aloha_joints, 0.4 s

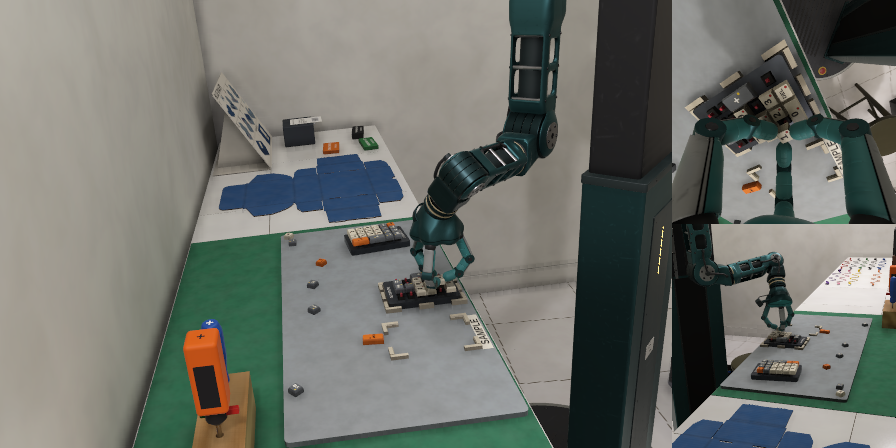R joints -92 -4 101 -40 -106 -82, 140 259 50, 0 0 -100, -97 25 0, 17, tips 0 -17 136, 14 8 137, -15 8 137. Torso joints 791. Base. Camera -482 1188 663, 63 -67 -39, -75 -65 -9
[-1.600, -0.067, 1.769, -0.696, -1.848, -1.439, 0.11, 0.000, -0.017, 0.136, 0.014, 0.008, 0.137, -0.015, 0.008, 0.137, 0.791, 0.000, 0.000, 0.000]

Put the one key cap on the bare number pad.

[-1.602, -0.072, 1.731, -0.689, -1.814, -1.412, 0.01, 0.000, -0.012, 0.133, 0.008, 0.003, 0.133, -0.008, 0.003, 0.132, 0.791, 0.000, 0.000, 0.000]
